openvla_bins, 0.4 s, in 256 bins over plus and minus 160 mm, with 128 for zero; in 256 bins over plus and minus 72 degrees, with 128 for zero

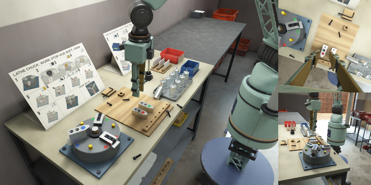R -4 -15 935, -2 82 57, 38 -52 76, 42. Base. Camera 701, 1 -81 -58

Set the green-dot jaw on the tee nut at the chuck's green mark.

155 150 177 128 142 138 61 128 128 128
